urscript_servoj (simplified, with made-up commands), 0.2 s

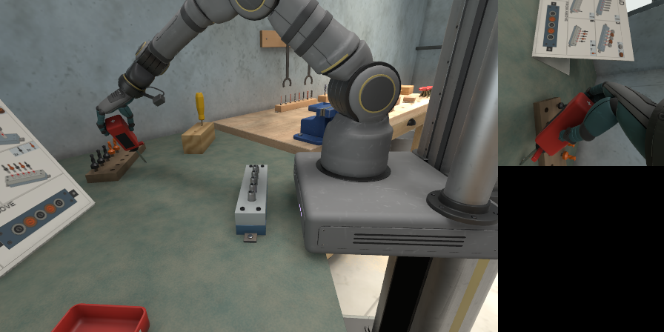R joints -11 41 -37 82 75 35 -112, 652 -102 1008, 32 -35 -88, 77 63 3, 43, tips 15 2 104, 20 62 105, 8 52 111. Torso joints 580. Base. Camera 225 517 1167, 10 -91 -39, -99 -10 -4
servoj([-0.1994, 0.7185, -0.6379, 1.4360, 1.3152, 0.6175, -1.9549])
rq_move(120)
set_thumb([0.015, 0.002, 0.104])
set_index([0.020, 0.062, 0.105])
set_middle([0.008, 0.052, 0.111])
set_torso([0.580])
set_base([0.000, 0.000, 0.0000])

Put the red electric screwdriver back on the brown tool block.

servoj([-0.2130, 0.6241, -0.7087, 1.4784, 1.3061, 0.7300, -1.8983])
rq_move(166)
set_thumb([0.013, 0.018, 0.104])
set_middle([0.005, 0.037, 0.105])
set_base([0.000, 0.000, -0.0001])
